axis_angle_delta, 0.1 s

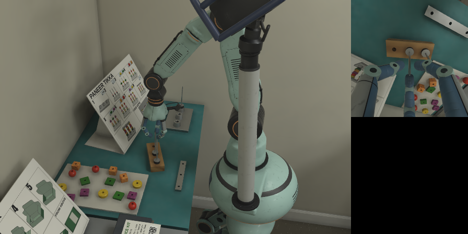R 312 34 139, 0 0 -100, -15 99 0, 21, tips 0 -19 147, 16 9 146, -16 9 146. Base. Camera -152 996 978, 30 -76 -58, -92 -39 4

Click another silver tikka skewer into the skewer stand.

position: 0.0 0.0 -3.3; rotation: 0.01 -0.99 -0.11 0.2; gripper: 1.4; thumb: 0.0 0.4 -0.1; index: -0.3 -0.2 -0.1; middle: 0.4 -0.2 -0.1
base: 0.0 0.0 0.0
